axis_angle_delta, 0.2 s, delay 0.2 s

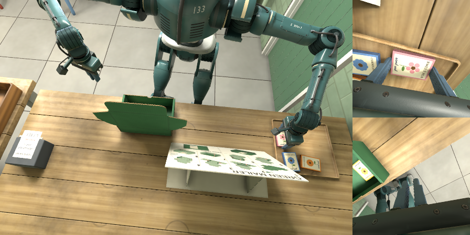R 375 -305 172, 0 0 -100, -17 -98 0, 12. L 364 553 20, -4 13 -99, -98 -20 1, 81. Base. Camera 745 136 829, -39 -9 -91, -26 97 2

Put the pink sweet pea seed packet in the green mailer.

right position: 0.0 0.0 0.0
left position: 0.2 -2.2 5.7; rotation: -0.81 -0.59 -0.05 0.4; gripper: 7.6
base: 0.0 0.0 0.0
